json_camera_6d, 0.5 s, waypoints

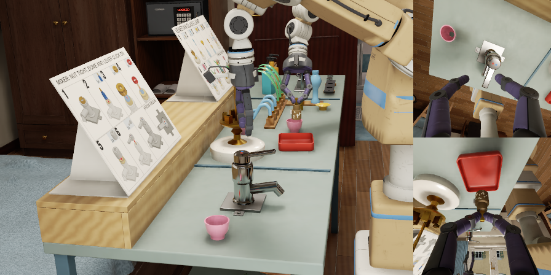R 280 -119 1778, -7 96 -28, 97 0 -26, 1, tips 0 -9 145, 0 9 146. L 90 -27 1326, 8 95 29, -14 -28 95, 48, tips 0 33 146, 0 -32 147. Base. Camera 589, -5 -95 -30
{"right": {"position": [0.280, -0.119, 1.778], "rotation": [0.247, 0.291, 0.924, 0.966, -0.003, -0.258], "gripper": 0.001, "thumb": [0.000, -0.009, 0.145], "index": [0.000, 0.009, 0.146]}, "left": {"position": [0.090, -0.027, 1.326], "rotation": [-0.987, 0.116, -0.108, -0.137, -0.277, 0.951], "gripper": 0.048, "thumb": [0.000, 0.033, 0.146], "index": [0.000, -0.032, 0.147]}, "base": [0.000, 0.000, 0.000]}

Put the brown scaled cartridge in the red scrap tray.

{"right": {"position": [0.284, -0.072, 1.797], "rotation": [0.259, 0.276, 0.926, 0.964, -0.010, -0.266], "gripper": 0.000, "thumb": [0.000, 0.021, 0.125], "index": [0.000, -0.036, 0.109]}, "left": {"position": [0.109, -0.026, 1.241], "rotation": [-0.987, 0.122, -0.107, -0.137, -0.272, 0.952], "gripper": 0.048, "thumb": [0.000, 0.032, 0.146], "index": [0.000, -0.032, 0.146]}, "base": [0.000, 0.000, 0.000]}
